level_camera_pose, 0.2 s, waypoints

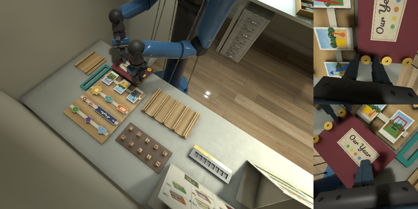R -135 745 673, 14 87 -48, -96 0 -28, 0. L -49 741 532, 0 100 0, 72 0 70, 34. Base. Camera 788, 7 89 46, 100 -8 0
R466686418514587452404500472000 L488685383500600500572500570034 B500500500

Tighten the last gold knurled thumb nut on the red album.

R466688418514587452404500472000 L488687383500600500550500586000
